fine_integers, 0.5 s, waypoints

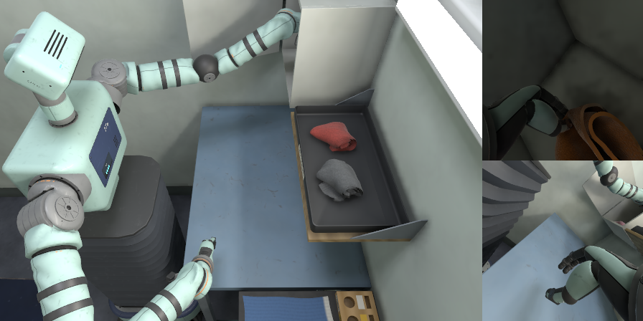R 341 -176 102, 4 20 -98, 18 96 21, 40, tips 13 13 104, 17 65 105, 4 66 105. L 786 397 537, 82 9 -57, -56 -6 -82, 4, tips 10 -30 104, 17 -45 105, 3 -48 105. Base. Camera 468 -588 1072, -2 63 -77, 100 1 -2
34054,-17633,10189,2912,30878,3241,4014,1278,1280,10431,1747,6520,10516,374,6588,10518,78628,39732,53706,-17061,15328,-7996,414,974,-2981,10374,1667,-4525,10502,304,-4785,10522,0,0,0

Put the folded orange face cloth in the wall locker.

34030,-17649,10197,2913,30875,3256,4000,1268,1293,10432,1763,6537,10493,389,6628,10514,71004,39381,46517,-18035,16125,-7133,62,1409,-4442,9875,1649,-3490,10063,352,-4161,10222,1,-5,1
